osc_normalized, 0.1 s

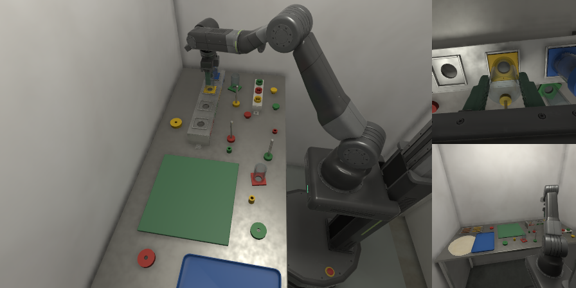R 630 -348 139, 0 0 -100, -1 -100 0, 43. Base. Camera 433 556 824, 12 -61 -78, -99 -17 -2

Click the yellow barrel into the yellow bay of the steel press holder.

[0.000, 0.000, 0.000, 0.000, 0.000, 0.000, -0.09, 0.000, 0.000, 0.000]
